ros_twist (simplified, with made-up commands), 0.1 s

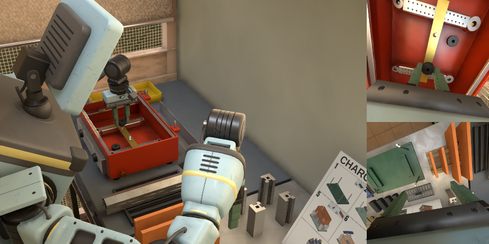R 476 -319 242, 0 0 -100, 0 100 0, 110. L 420 362 90, 0 -1 -100, -100 -9 0, 29. Base. Camera 107 -1007 943, 32 79 -53, 93 -37 0

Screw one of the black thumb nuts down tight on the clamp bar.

right_twist: {linear: {x: 0.000, y: 0.000, z: 0.000}, angular: {x: 0.00, y: 0.00, z: 0.00}}
right_gripper: {position: 0.110}
left_twist: {linear: {x: 0.000, y: 0.000, z: -0.023}, angular: {x: 0.00, y: 0.00, z: 0.00}}
left_gripper: {position: 0.000}
cmd_vel: {linear: {x: 0.000, y: 0.000}, angular: {z: 0.00}}
